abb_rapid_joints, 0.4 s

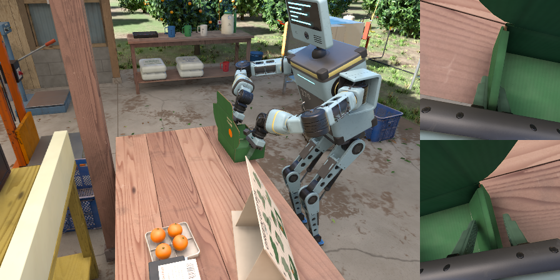R joints 106 32 -100 108 52 -71 84, 535 -107 60, 44 6 -90, 2 -100 -5, 48. L joints 109 33 -109 109 51 -69 90, 515 135 24, 41 2 -91, 3 -100 -1, 10. Torso joints 416. Base. Camera 1030 1334 835, -22 -85 -48, -97 25 0
T_ROB_R: MoveAbsJ [106.0,32.4,-99.5,108.2,51.5,-71.4,83.9], vmax, fine, tool0;
T_ROB_R: g_MoveTo 48.3;
T_ROB_L: MoveAbsJ [109.0,32.8,-109.5,109.5,50.7,-69.2,90.3], vmax, fine, tool0;
T_ROB_L: g_MoveTo 9.5;
Set_torso [415.6];
Set_base [0.0,0.0,0.0];

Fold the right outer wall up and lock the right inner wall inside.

T_ROB_R: MoveAbsJ [104.8,29.9,-102.6,105.3,49.6,-72.2,85.9], vmax, fine, tool0;
T_ROB_R: g_MoveTo 45.4;
T_ROB_L: MoveAbsJ [108.4,32.9,-109.9,109.7,49.0,-68.7,90.7], vmax, fine, tool0;
T_ROB_L: g_MoveTo 0.0;
